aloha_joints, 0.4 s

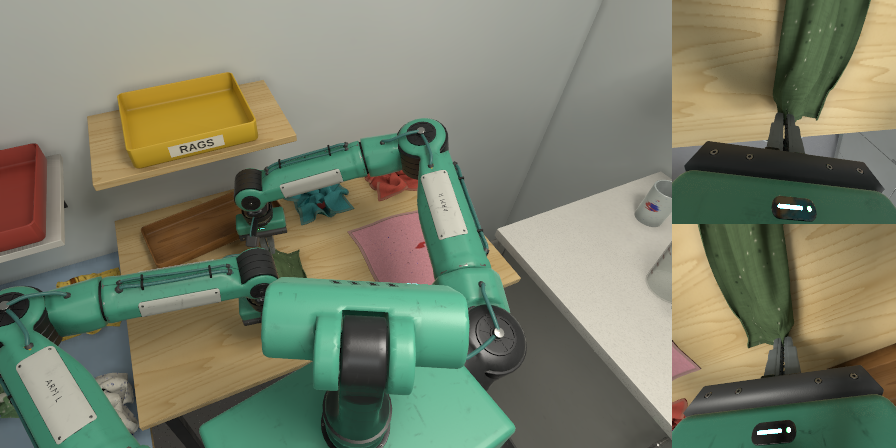R joints 104 27 -111 95 100 -79 -93, 598 -115 55, -2 -8 -100, 37 93 -8, 3. L joints 94 17 -97 121 91 -78 82, 389 -33 56, -3 -8 -100, -36 -93 8, 4. Torso joints 621. Base. Camera -78 112 921, 57 -36 -74, -53 -85 1
[1.649, 0.292, -1.687, 2.107, 1.595, -1.368, 1.438, 0.04, 1.807, 0.466, -1.934, 1.661, 1.747, -1.383, -1.632, 0.03, 0.621, 0.000, 0.000, 0.000]

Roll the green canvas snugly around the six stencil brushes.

[1.615, 0.365, -1.695, 2.129, 1.571, -1.327, 1.389, 0.00, 1.795, 0.395, -1.955, 1.601, 1.754, -1.400, -1.625, 0.00, 0.620, 0.000, 0.000, 0.000]
